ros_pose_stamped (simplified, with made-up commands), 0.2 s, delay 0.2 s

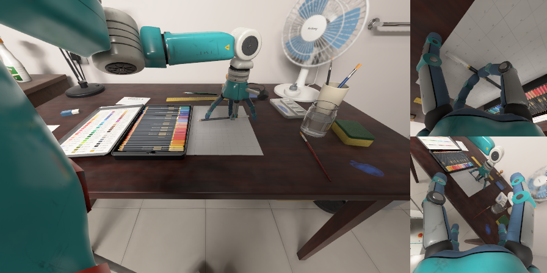R 384 -49 1029, 24 87 -42, 91 -36 -22, 126, tips 0 -73 123, 72 0 123, 0 72 123, -72 0 123. L 514 319 780, -3 3 -100, -70 -72 0, 2, tips 0 8 111, 79 0 120, 0 -8 112, -80 0 120. Camera 138 62 1043, 56 57 -61, 71 -70 0
right_pose: {position: {x: 0.3836, y: -0.0486, z: 1.0288}, orientation: {x: -0.728, y: -0.425, z: -0.385, w: 0.376}}
right_gripper: {position: 0.1261}
right_thumb: {thumb_x: 0.0000, thumb_y: -0.0725, thumb_z: 0.1232}
right_index: {index_x: 0.0724, index_y: 0.0000, index_z: 0.1233}
right_middle: {middle_x: 0.0000, middle_y: 0.0724, middle_z: 0.1233}
right_ring: {ring_x: -0.0724, ring_y: 0.0000, ring_z: 0.1233}
left_pose: {position: {x: 0.5143, y: 0.3194, z: 0.7798}, orientation: {x: -0.926, y: 0.376, z: 0.022, w: 0.008}}
left_gripper: {position: 0.0018}
left_thumb: {thumb_x: 0.0000, thumb_y: 0.0077, thumb_z: 0.1115}
left_index: {index_x: 0.0792, index_y: 0.0000, index_z: 0.1199}
left_middle: {middle_x: 0.0000, middle_y: -0.0075, middle_z: 0.1117}
left_ring: {ring_x: -0.0796, ring_y: 0.0000, ring_z: 0.1197}

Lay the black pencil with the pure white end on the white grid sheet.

right_pose: {position: {x: 0.3835, y: -0.0485, z: 1.0289}, orientation: {x: -0.727, y: -0.426, z: -0.385, w: 0.376}}
left_pose: {position: {x: 0.5142, y: 0.3195, z: 0.7600}, orientation: {x: -0.926, y: 0.376, z: 0.022, w: 0.007}}
left_gripper: {position: 0.0000}
left_thumb: {thumb_x: 0.0000, thumb_y: 0.0033, thumb_z: 0.1079}
left_index: {index_x: 0.0788, index_y: 0.0000, index_z: 0.1196}
left_middle: {middle_x: 0.0000, middle_y: -0.0014, middle_z: 0.1070}
left_ring: {ring_x: -0.0797, ring_y: 0.0000, ring_z: 0.1194}
